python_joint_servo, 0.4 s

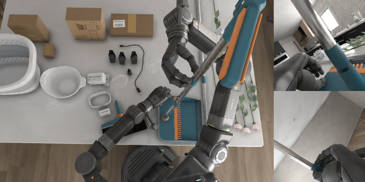R joints -53 125 89 78 32 96 -142, 245 -242 1598, -97 19 17, 20 98 4, 13, tips 15 31 124, 22 59 126, 3 59 125, -13 59 121, -27 55 109. L joints 69 -5 -91 84 92 -17 -20, 300 -322 1028, -11 -58 -81, 2 81 -58, 8, tips 15 -36 124, 21 -58 126, 3 -59 125, -13 -59 122, -27 -61 109. Torso joints 377. Camera 202 10 2171, 19 -20 -96, -70 -72 1
right.servo_j([-0.926, 2.184, 1.547, 1.362, 0.552, 1.680, -2.474])
right.gripper.move(0.013)
right.move_thumb(0.015, 0.031, 0.124)
right.move_index(0.022, 0.059, 0.126)
right.move_middle(0.003, 0.059, 0.125)
right.move_ring(-0.013, 0.059, 0.121)
right.move_little(-0.027, 0.055, 0.109)
left.servo_j([1.204, -0.080, -1.594, 1.464, 1.611, -0.293, -0.345])
left.gripper.move(0.008)
left.move_thumb(0.015, -0.036, 0.124)
left.move_index(0.021, -0.058, 0.126)
left.move_middle(0.003, -0.059, 0.125)
left.move_ring(-0.013, -0.059, 0.122)
left.move_little(-0.027, -0.061, 0.109)
torso.move(0.377)

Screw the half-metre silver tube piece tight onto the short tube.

right.servo_j([-0.821, 2.018, 1.495, 1.478, 0.418, 1.450, -2.459])
right.gripper.move(0.000)
right.move_thumb(0.017, 0.054, 0.115)
right.move_index(0.020, 0.045, 0.120)
right.move_middle(0.004, 0.052, 0.122)
right.move_ring(-0.012, 0.055, 0.120)
left.servo_j([1.198, -0.079, -1.597, 1.459, 1.612, -0.295, -0.354])
left.gripper.move(0.018)
left.move_thumb(0.011, -0.025, 0.127)
left.move_index(0.022, -0.058, 0.125)
left.move_ring(-0.013, -0.058, 0.122)
